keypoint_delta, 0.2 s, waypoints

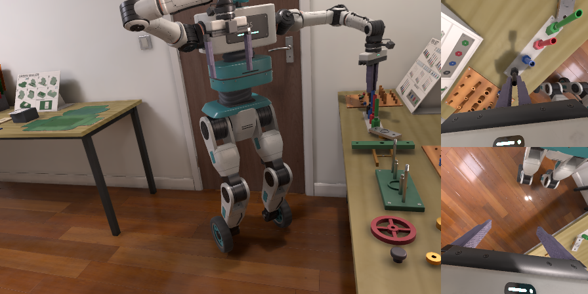R 14 188 1109, 0 100 0, 91 0 42, 128. L 629 404 1422, 0 100 1, -85 1 -53, 14. Base. Camera 1264, -5 39 92, 99 13 0

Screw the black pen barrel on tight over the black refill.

R500500500 L500500500496500496504500501 B500500500
